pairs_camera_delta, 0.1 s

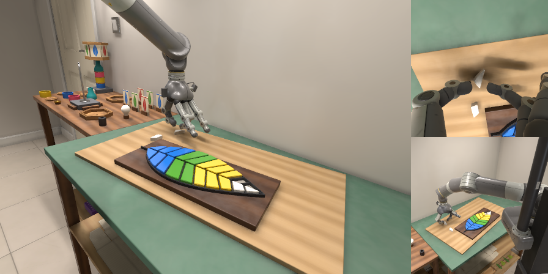R -107 -41 830, -2 93 37, 73 27 -63, 28, tips 0 -26 158, 30 125 157, 0 24 160, -30 123 159. Base. Camera 339, 6 -92 -39

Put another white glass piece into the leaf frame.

position x=+0 y=+1 z=+0 rotation rx=-0.1 ry=+0.9 rz=+0.4 thumb thumb_x=+0 thumb_y=+0 thumb_z=+0 index index_x=+0 index_y=+0 index_z=+1 middle middle_x=+0 middle_y=+0 middle_z=+0 ring ring_x=+0 ring_y=+2 ring_z=-2 | base forward=+0 left=+0 turn_left=+0.0
